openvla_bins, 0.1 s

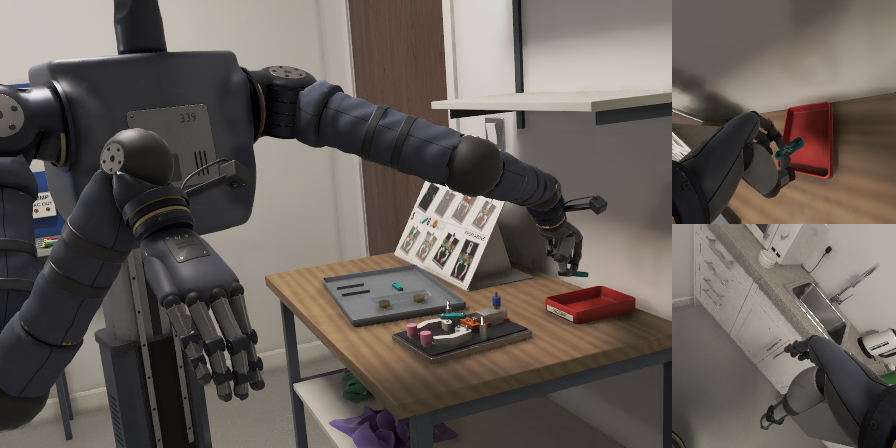R -113 136 677, 9 97 20, 60 11 -79, 96, tips 15 -12 123, 21 106 124, 4 106 125, -13 107 122, -28 104 102. L 481 108 1416, 8 98 19, -60 20 -77, 3, tips 18 -34 106, 18 -58 108, 6 -45 62, -10 -42 56, -22 -42 51. Base. Camera 524, -9 -97 -20

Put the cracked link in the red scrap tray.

128 128 128 128 128 128 255 128 128 128 128 128 128 128 128 128 128 128 128 128 128 128 139 130 133 127 116 125 0 128 128 128 128 128 128 128 128 128 128 128 128 128 128 128 128 128 128
